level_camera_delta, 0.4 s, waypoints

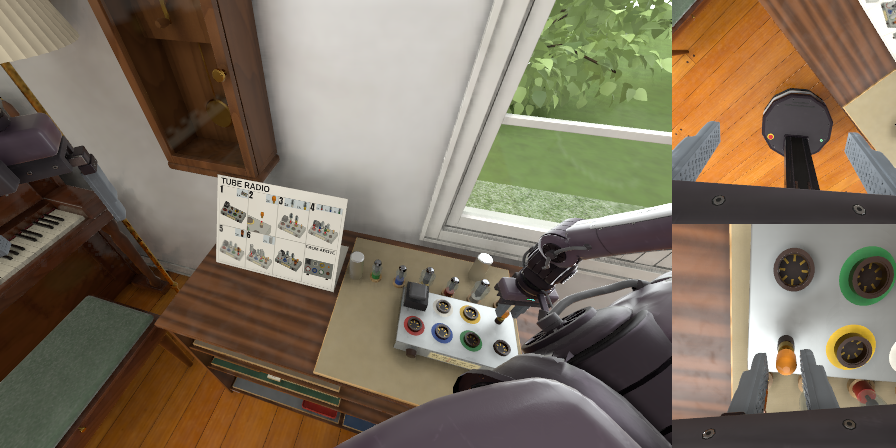R 439 681 344, 0 100 0, -99 0 10, 28. L -333 248 237, 0 100 0, 88 0 48, 110. Base. Head -29 46. Camera 797, 0 72 70, 100 0 0

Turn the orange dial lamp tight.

R499500500500399500500 L500500500500500500500 B500500500 E501500
